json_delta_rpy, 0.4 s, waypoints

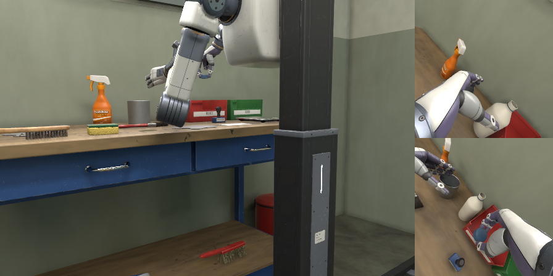R 577 -122 1129, 1 0 -100, 92 38 1, 27, tips 15 27 124, 24 71 125, 6 68 125, -9 40 59, -21 40 53. L 613 87 1108, 75 -61 -26, -64 -77 -1, 96, tips 15 12 123, 21 -106 124, 4 -106 125, -13 -107 122, -28 -104 102. Base. Camera -761 812 1009, 81 -57 -11, -58 -82 -1

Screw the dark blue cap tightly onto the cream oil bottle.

{"right": {"position": {"x": -11.2, "y": -52.0, "z": 53.2}, "rotation": {"roll": 0.0, "pitch": 0.6, "yaw": -4.8}, "grip": 0.13, "thumb": {"thumb_x": 1.3, "thumb_y": 19.4, "thumb_z": -5.8}, "index": {"index_x": -1.4, "index_y": -10.0, "index_z": -2.0}, "middle": {"middle_x": -0.2, "middle_y": -8.2, "middle_z": -3.0}, "ring": {"ring_x": -1.0, "ring_y": 1.7, "ring_z": -2.0}, "little": {"little_x": 0.1, "little_y": 0.8, "little_z": -1.5}}, "left": {"position": {"x": 31.1, "y": -48.4, "z": -30.9}, "rotation": {"roll": -0.1, "pitch": 0.1, "yaw": -0.1}}, "base": {"forward": 0.0, "left": -0.2, "turn_left": 0.0}}
